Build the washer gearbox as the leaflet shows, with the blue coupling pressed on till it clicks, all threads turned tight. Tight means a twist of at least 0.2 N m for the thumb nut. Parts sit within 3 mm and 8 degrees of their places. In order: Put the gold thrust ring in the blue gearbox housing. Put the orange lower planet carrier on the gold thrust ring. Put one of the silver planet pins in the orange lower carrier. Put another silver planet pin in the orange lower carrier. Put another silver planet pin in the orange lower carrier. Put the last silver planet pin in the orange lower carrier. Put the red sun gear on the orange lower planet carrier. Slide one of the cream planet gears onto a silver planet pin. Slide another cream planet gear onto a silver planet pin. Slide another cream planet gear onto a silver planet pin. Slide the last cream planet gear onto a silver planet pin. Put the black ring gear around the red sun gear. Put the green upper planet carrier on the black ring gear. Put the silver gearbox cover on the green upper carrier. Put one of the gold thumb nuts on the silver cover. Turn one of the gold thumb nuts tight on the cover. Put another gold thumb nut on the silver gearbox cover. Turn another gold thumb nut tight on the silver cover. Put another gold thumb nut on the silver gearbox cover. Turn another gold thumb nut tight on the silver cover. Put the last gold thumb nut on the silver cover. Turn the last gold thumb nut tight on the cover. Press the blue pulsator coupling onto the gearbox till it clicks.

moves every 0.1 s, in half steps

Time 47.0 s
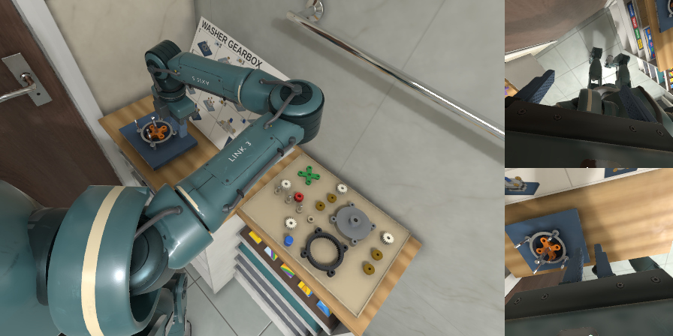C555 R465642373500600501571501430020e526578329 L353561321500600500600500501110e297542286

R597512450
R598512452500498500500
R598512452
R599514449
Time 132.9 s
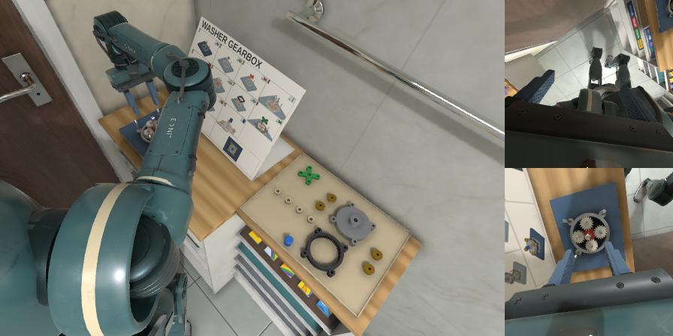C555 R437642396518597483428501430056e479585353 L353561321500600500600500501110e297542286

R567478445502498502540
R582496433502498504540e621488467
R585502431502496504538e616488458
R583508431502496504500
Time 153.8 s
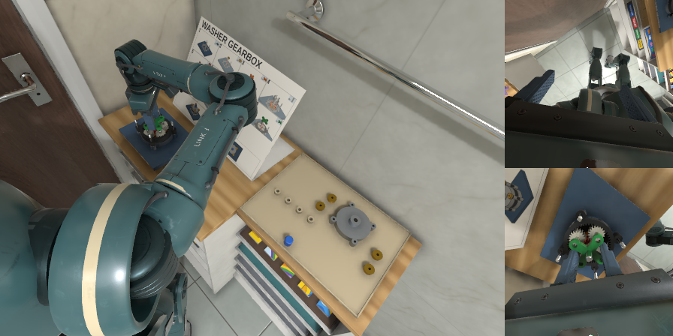C555 R439655393501600501498501400037e499588348 L353561321500600500600500501110e297542286

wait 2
R500500500
hold
R500502500
R500502500500498502500
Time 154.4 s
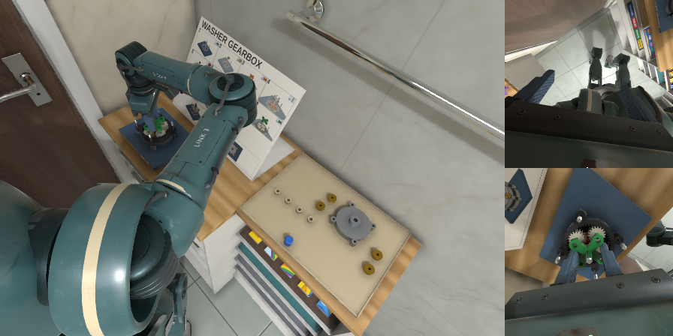C555 R439655393501600501498501400037e499589348 L353561321499600500600501501110e297542286

R500506500
R500508500
R500512500
R500512500
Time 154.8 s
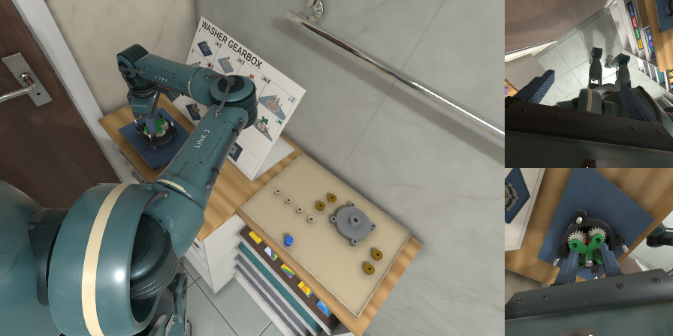C555 R439657393500600501499501400037e499589348 L353561321499600500600501501110e297542286

R500512500
R500510500
R500508500
hold
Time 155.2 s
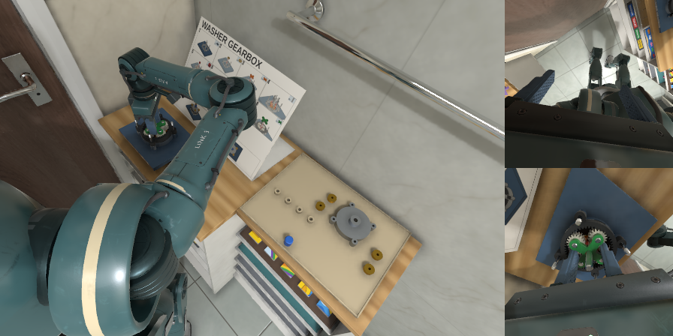C555 R439659393500600501499501400037e499590348 L353561321499600500600501501110e297542286

hold
R500502500500500500510
R500502500500500500507
hold
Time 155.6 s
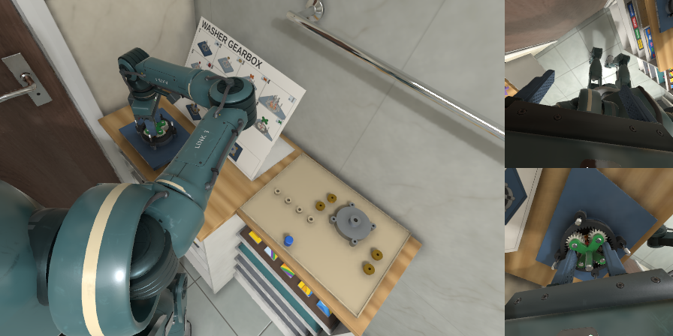C555 R439659393500600501499501400044e499591348 L353561321499600500600501501110e297542286

hold
R500496500
R500486500e498488502
R498466500e500478500
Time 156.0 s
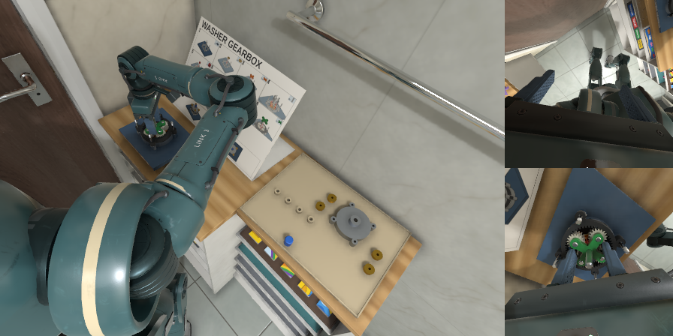C555 R439658393500600501499501400044e499590348 L353561321499600500600501501110e297542286

R498446500e504472498
R506432495500500500497e510466495
R519428488
R541444474498498500500
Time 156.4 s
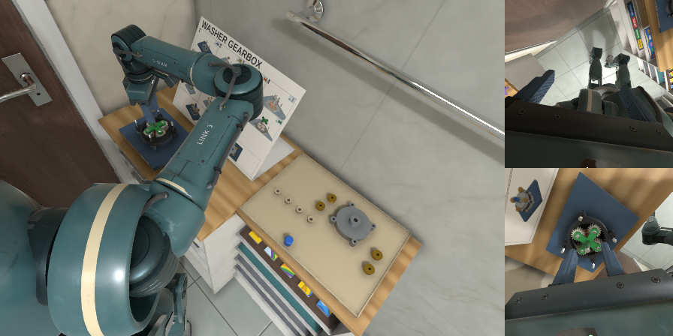C555 R442643391500600501499501400041e501583347 L353561321500600500600500501110e297542286

R568472455498496500500
R585496443500494500500
R590504440
R592506440498496500500
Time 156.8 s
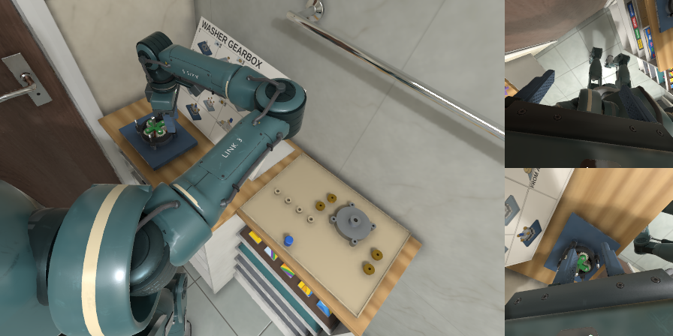C555 R460642379500600501502501400041e519582337 L353561321500600500600500501110e297542286

R592506440498494498500
R592506440500494498500
R590506438500496500500
R592506438498496500500e563504407
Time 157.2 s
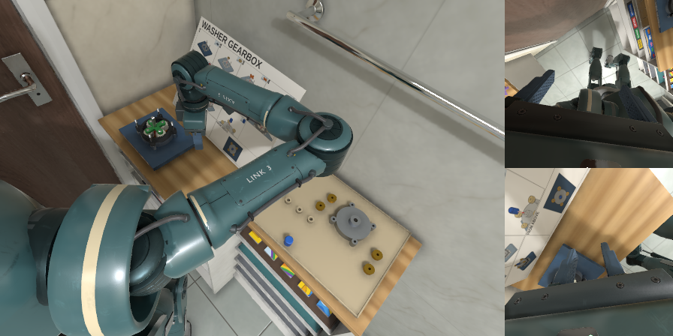C555 R479643366500600501506501400041e535584320 L353561321500600500600500501110e297542286

R592508440498494500500
R590506440
R590506438500496498500
R590506440500494498500
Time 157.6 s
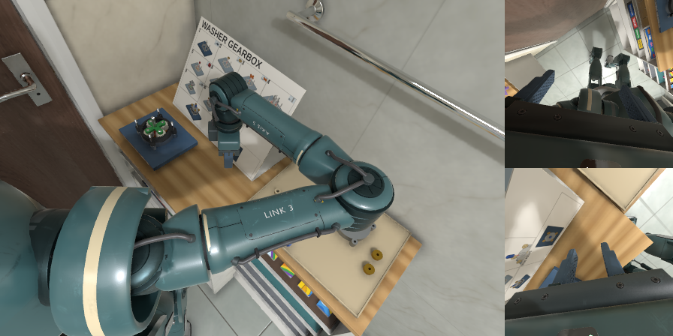C555 R498644353500600501510501400041e546587298 L353561321500600500600500501110e297542286

R592508440
R593508444498496500500
R597508446498494500500
R595508450
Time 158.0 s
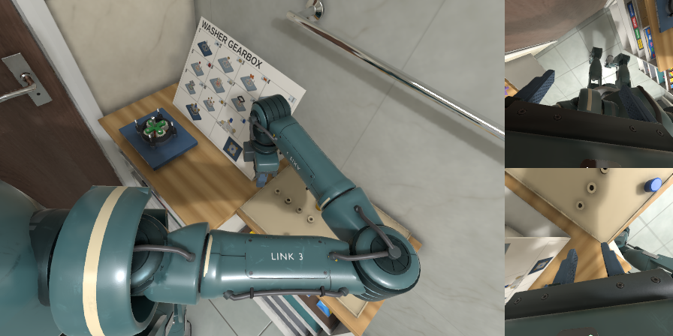C555 R516645343500600500513500401041e549591275 L353561321500600500600500501110e297542286

R598510454500496498500
R600510457500494498500
R601510461500494500500
R603512465500496500500e489508451
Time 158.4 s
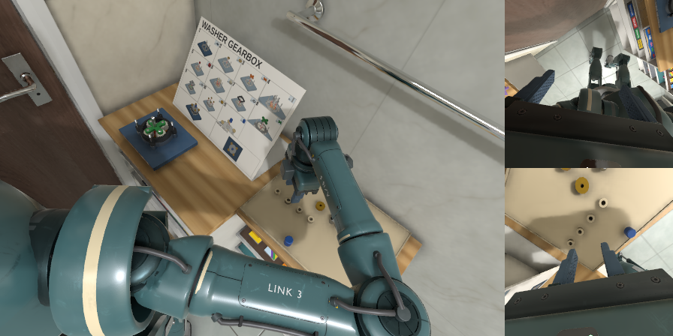C555 R540648333500600500517500401041e547593259 L353561321500600500600500501110e297542286

R603512469500496500500e491508467
R604512473500494498500e494506479
R604512475500494498500e497502490
R604514475e500502500
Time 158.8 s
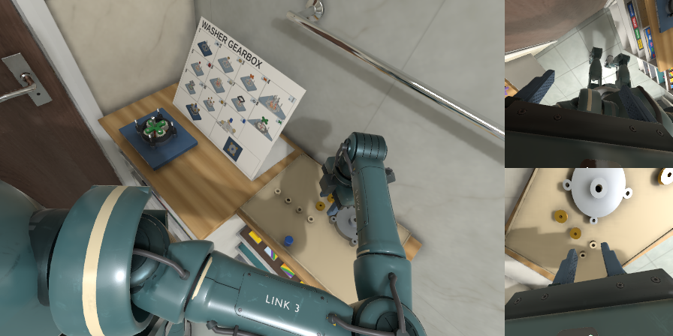C555 R559650327500600500520500402041e546594254 L353561321500600500600500501110e297542286

R602514479500496500500e500500504
R591520483500494500500e503500514
R571530487
R547534491500498498500
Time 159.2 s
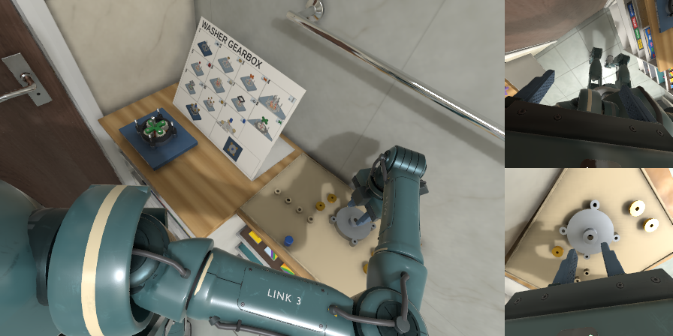C555 R580656323499600500523500403041e546594256 L353561321500600500600500501110e297542286

R522530496
R506520499
hold
hold
hold
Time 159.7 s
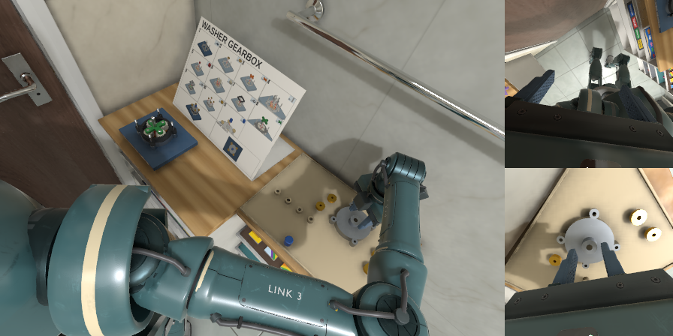C555 R581659323500600500523500403041e547594257 L353561321500600500600500501110e297542286

R500506500500498498500
R502514500
R502522500
R502526500502498500500
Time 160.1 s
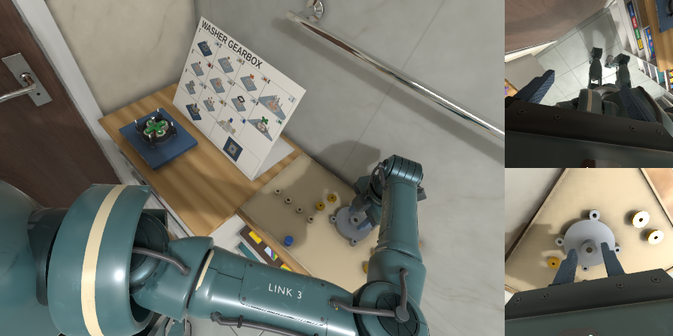C555 R582662323501600500524500403041e547594257 L353561321499600500600501501110e297542286

R500520500
R500512498
R500506500
hold
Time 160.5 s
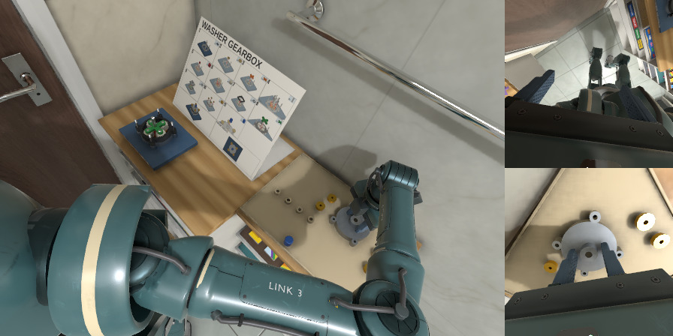C555 R582665322501600501525500403041e547594257 L353561321499600500600501501110e297542286

hold
R500500500500500500475
hold
hold
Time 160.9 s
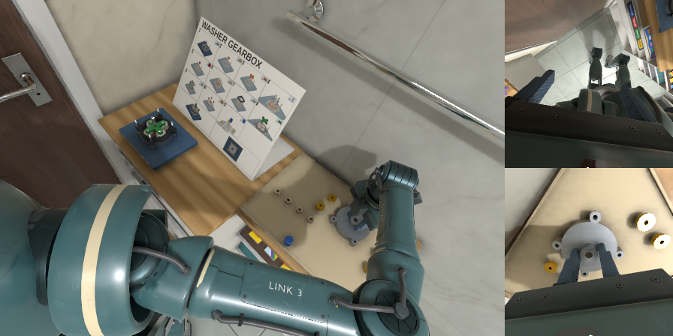C555 R582665323501600501525500403026e547594258 L353561321499600500600501501110e297542286

hold
hold
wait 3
R500490500
R500478500
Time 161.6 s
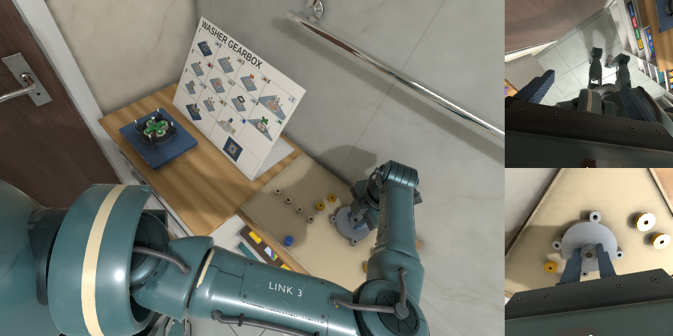C555 R582664323501600501525500403025e547594257 L353561321499600500600501501110e297542286

R500456500
R496440500e497506490
R482434504
R465440508
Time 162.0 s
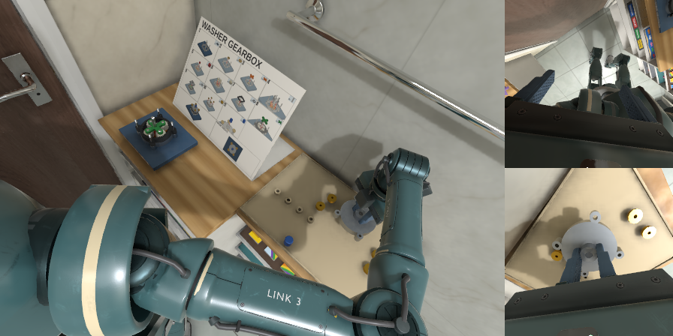C555 R580653323501600501525501403025e546594255 L353561321499600500600501501110e297542286

R437456513498498500500
R414474519
R398482523500498500500e497506492
R392486523500498502500e500504502
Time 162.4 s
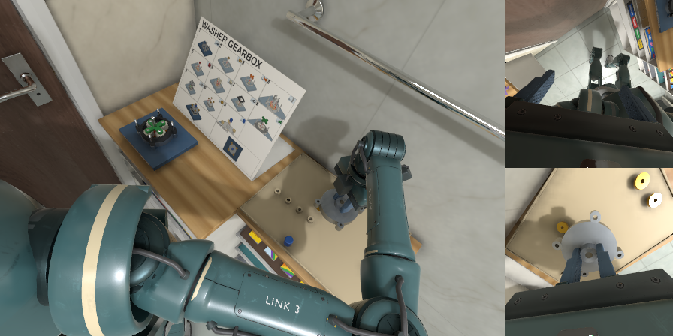C555 R566647326502600500526500403025e546594253 L353561321499600500600501501110e297542286

R390486523500496502500e503500508
R392488523e504500520
R394486525e507500531
R394486529500498502500
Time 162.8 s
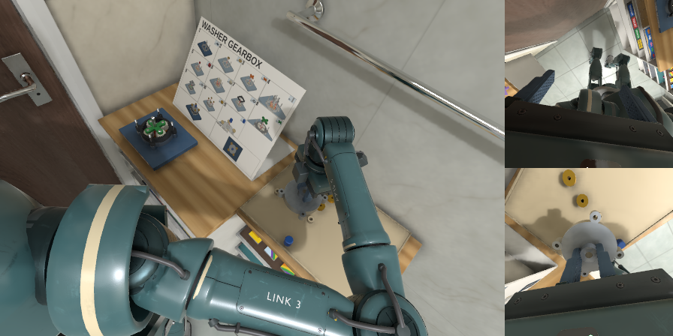C555 R540643332501600501528500404025e546594257 L353560321499600500600501501110e297541286

R395490531498496502500
R395486535
R395488539500498500500
R396488545500498500500
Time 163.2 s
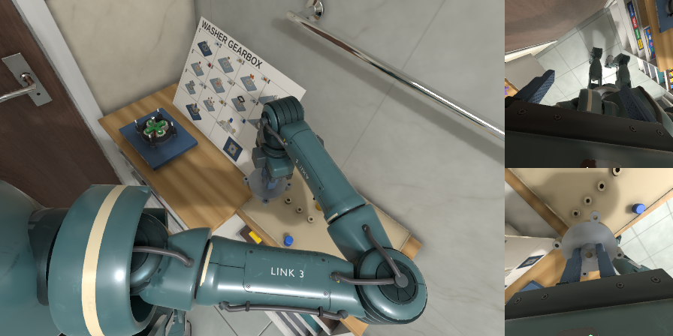C555 R518641339501600500530500404025e549591270 L353561321499600500600501501110e297542286

R400488549500496500500
R405488552
R405488556500498502500
R408490560e471472610
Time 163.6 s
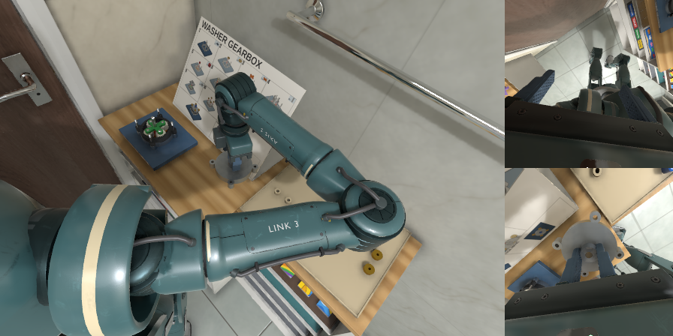C555 R500639348501600500531499405025e547587294 L353561321499600500600501501110e297542286

R408490564500498502500e459472613
R412490565502496500500
R410492566
R412492567
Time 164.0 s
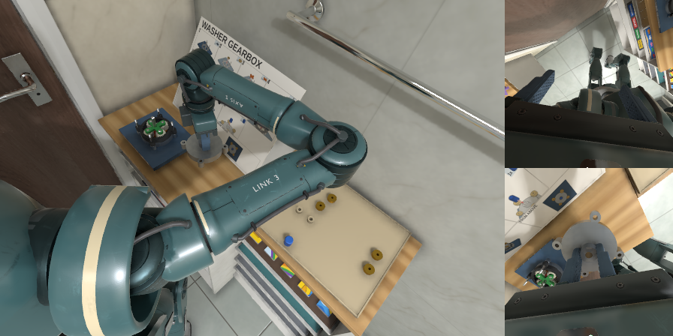C555 R478637363501600500533500406025e537582317 L353561321499600500600501501110e297542286

R411494568500498502500
R412496565
R412496567502496500500
R412498567e415490569
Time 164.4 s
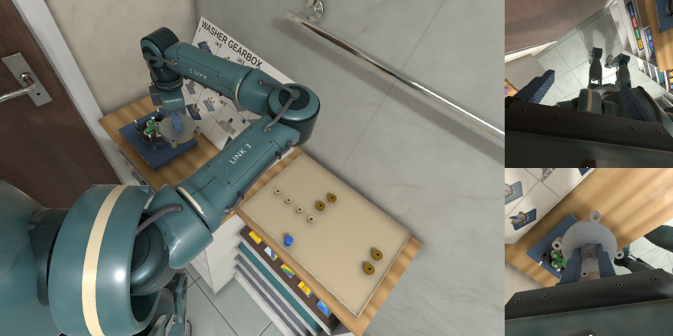C555 R462637375500600500534500406025e521581335 L353561321499600500600501501110e297542286

R412498567e412494561
R418502563500498502500e415500551
R435516551e429508537
R455528535e452514523
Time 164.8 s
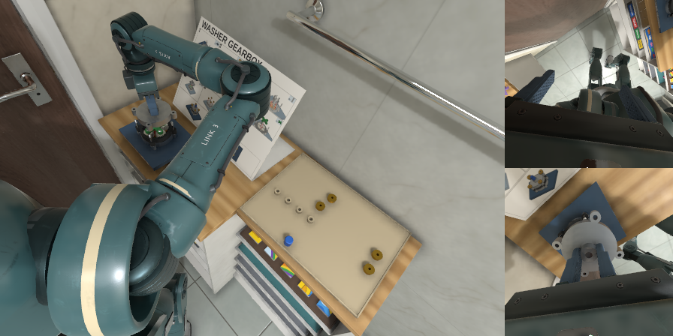C555 R442638390500600499536499407025e503581346 L353561321500600500600500501110e297542286

R478532518e473514513
R495524509
R502512502
hold
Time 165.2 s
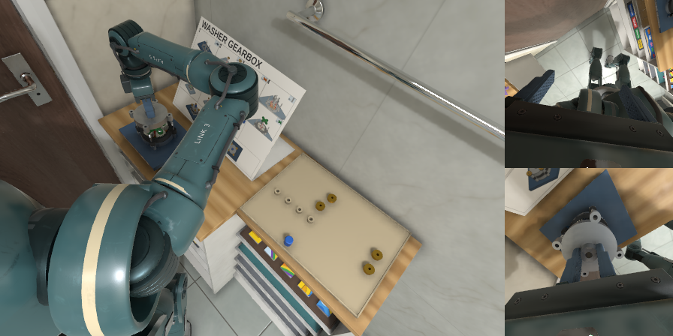C555 R439643393500600500536500407025e499583348 L353561321499600500600501501110e297542286

hold
hold
R502500500500498500500
R502500502502498500500
R502500502
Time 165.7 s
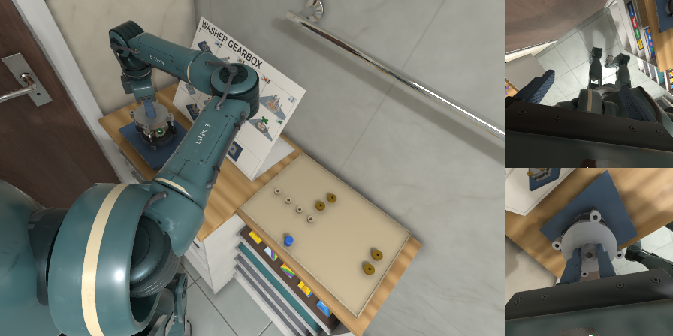C555 R439644393500600501537501407025e500583348 L353561321499600500600501501110e297542286

R502502500502498500500
R502506500
R500512500
R500514500
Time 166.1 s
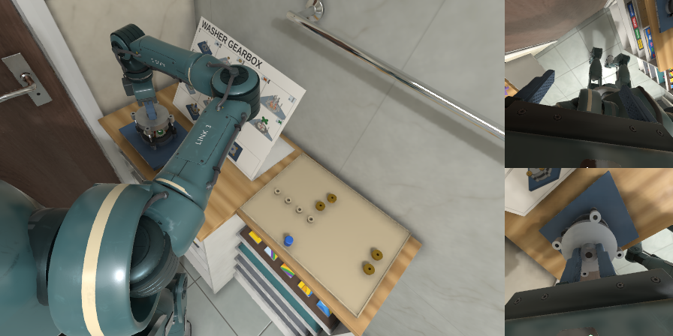C555 R440646393500600501538501407025e500584348 L353561321499600500600501501110e297542286

R500512500
R500508500
R500506500
R500506500
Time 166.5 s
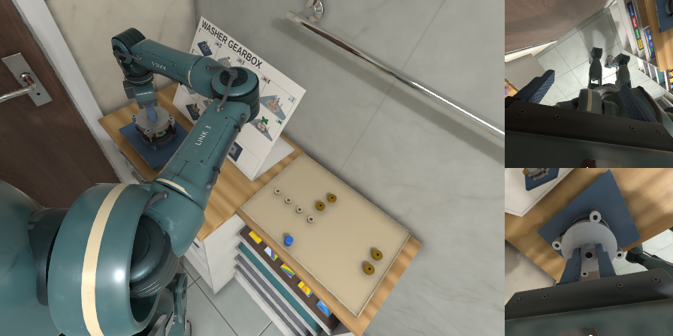C555 R440648393500600501538501407025e500585348 L353561321499600500600501501110e297542286

hold
hold
hold
R500504500
R500512500
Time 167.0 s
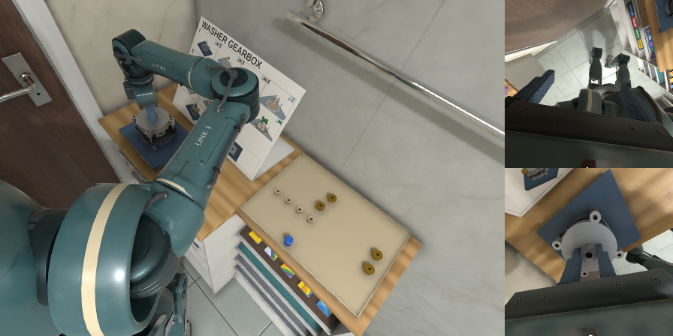C555 R440648393500600501538501407025e500585348 L353561321499600500600501501110e297542286

R500520500
R500524500
R500522500
R500516500500500498510
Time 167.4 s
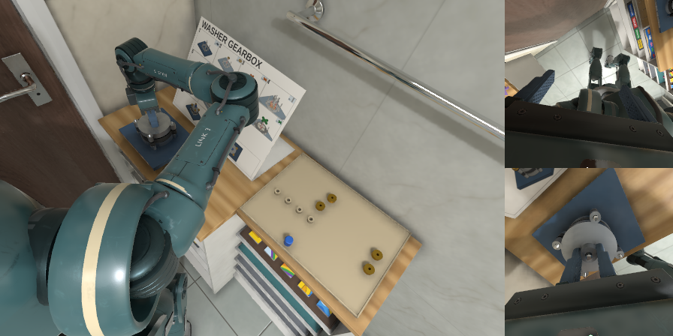C555 R440653393500600501538501407025e500587348 L353561321499600500600501501110e297542286

R500508500500500498507
R500504500
hold
hold
hold
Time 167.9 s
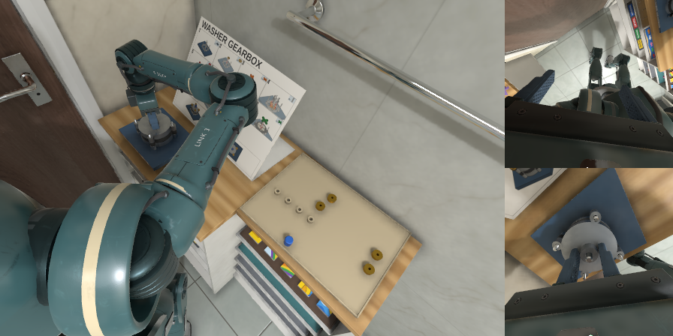C555 R440654393501600501538501407032e499588348 L353561321499600500600501501110e297542286

R500490500
R500476500
R502454500
R509440493500500500505
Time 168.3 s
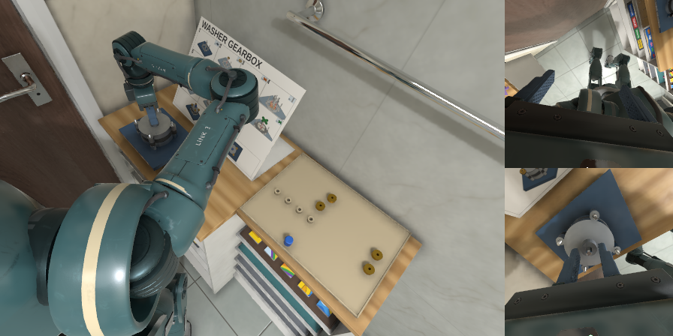C555 R440647393501600501538501407032e500586348 L353561321499600500600501501110e297542286

R538446476
R568468457500498500500
R587488445
R592500440500496500500
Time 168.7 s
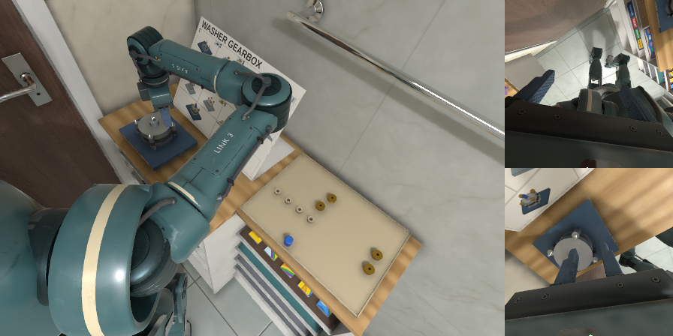C555 R454641383501600502539501408037e513582341 L353561321500600500600500501110e297542286

R594508440
R594510440498496500500e583502425
R596512438
R594514438498496500500
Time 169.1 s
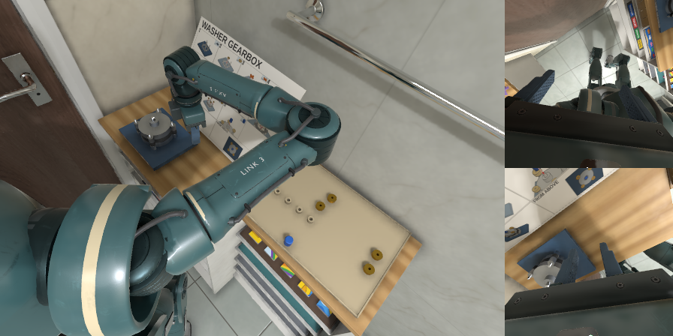C555 R474643370500600501541501409037e531583325 L353561321500600500600500501110e297542286

R596516438
R594518440
R594518440498498498500
R594518440498496498500
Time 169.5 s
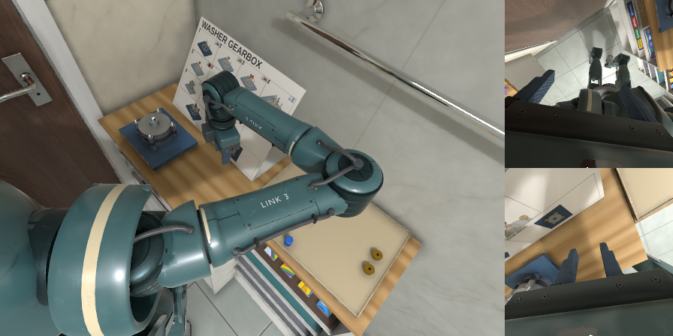C555 R495647357500600501543501410037e544587304 L353561321500600500600500501110e297542286

R594516438500496500500
R594516438500496500500
R596518442
R597518446498498498500
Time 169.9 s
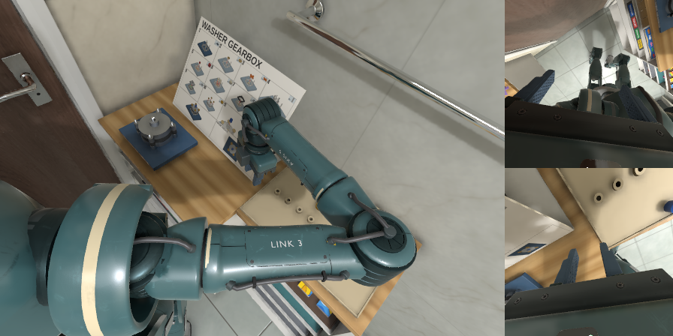C555 R515651344500600501545501411037e549590280 L353561321500600500600500501110e297542286

R602516451500496498500e497510410
R602516459500496500500e492514422
R607516467
R608514477500498500500
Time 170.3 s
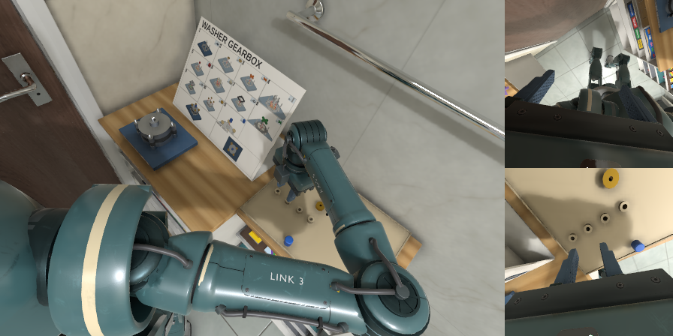C555 R537654336500600501547501412037e548592263 L353561321499600500600501501110e297542286

R611514486500496498500
R606516493
R588526499498498500500e501502510
R566534501500498500500e504502516
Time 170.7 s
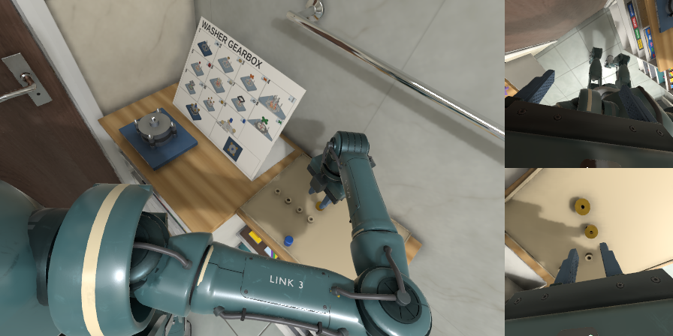C555 R558659335499600500549500413037e548592261 L353561321500600500600500501110e297542286

R536534502500498498500e501502512
R514526501
R504514502
hold
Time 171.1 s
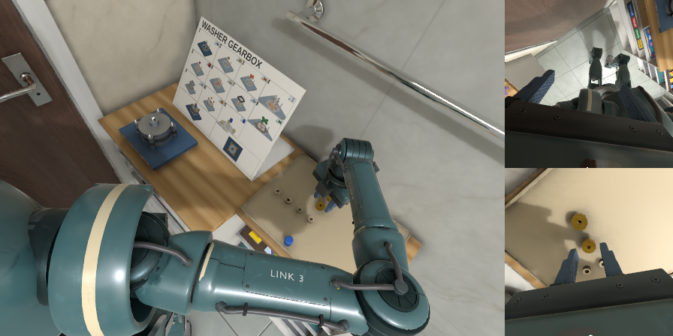C555 R561663335500600500550500413037e548592263 L353561321499600500600501501110e297542286

hold
hold
R498506500
R498514500502498500500
R498520500
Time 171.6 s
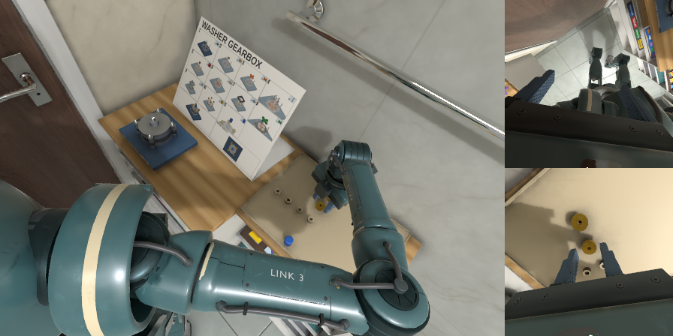C555 R561665335500600501550500414037e548592263 L353561321499600500600501501110e297542286

R500524500
R500520502
R500512500
R500504500
